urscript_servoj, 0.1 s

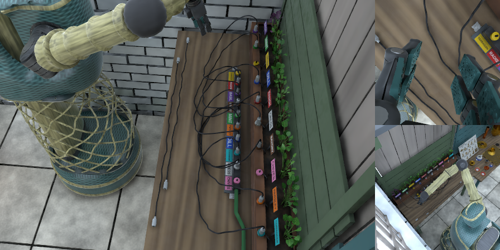R joints 128 17 63 115 101 55 61, 639 121 229, 27 15 -95, 51 -86 1, 50. Torso joints 598. Base. Camera 649 -1117 1246, -3 57 -82, 100 6 0
servoj([2.2260, 0.2949, 1.0924, 2.0085, 1.7681, 0.9542, 1.0673])
rq_move(141)
set_torso([0.598])
set_base([0.000, 0.000, 0.0000])

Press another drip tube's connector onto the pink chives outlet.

servoj([2.1937, 0.3082, 1.1015, 2.0970, 1.5716, 0.7972, 1.0128])
